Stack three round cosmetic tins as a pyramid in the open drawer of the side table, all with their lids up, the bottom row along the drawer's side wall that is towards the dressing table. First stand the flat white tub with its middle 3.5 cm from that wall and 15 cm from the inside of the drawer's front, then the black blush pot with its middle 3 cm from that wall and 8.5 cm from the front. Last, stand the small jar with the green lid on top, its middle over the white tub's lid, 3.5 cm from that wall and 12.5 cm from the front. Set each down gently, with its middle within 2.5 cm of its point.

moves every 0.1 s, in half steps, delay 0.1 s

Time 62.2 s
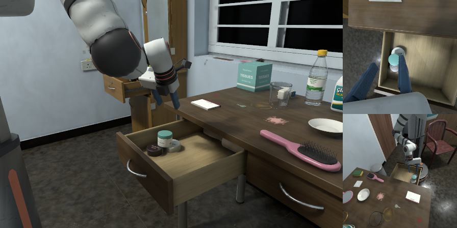C521 R501570449522589539583503445061e474513363

hold
hold
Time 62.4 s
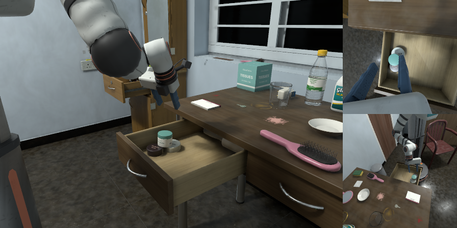C521 R501570449523589539583503445061e474513363

hold
hold
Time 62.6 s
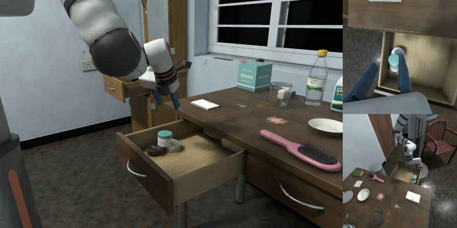C521 R501570449523589539583503445061e474513363

hold
hold
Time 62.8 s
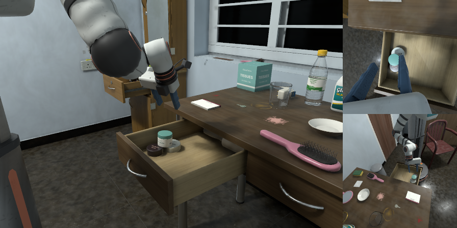C521 R501570449523589539583503445061e474513363

done
